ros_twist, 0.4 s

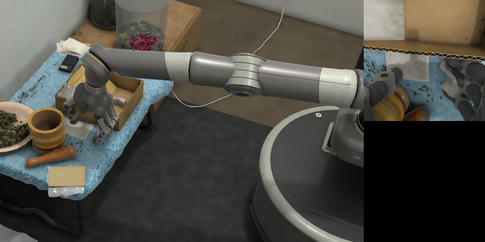R 234 -802 38, -1 -18 -98, -1 98 -18, 79, tips 0 -47 176, 30 45 178, 0 55 179, -30 45 178. Camera 1364 -131 1372, -67 -22 -71, -38 92 7

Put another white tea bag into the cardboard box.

twist: {linear: {x: 0.004, y: -0.024, z: -0.003}, angular: {x: -0.08, y: 0.00, z: 0.01}}
gripper: {position: 0.069}
thumb: {thumb_x: 0.000, thumb_y: 0.000, thumb_z: 0.000}
index: {index_x: 0.000, index_y: 0.000, index_z: 0.000}
middle: {middle_x: 0.000, middle_y: -0.009, middle_z: -0.007}
ring: {ring_x: 0.000, ring_y: 0.000, ring_z: 0.000}
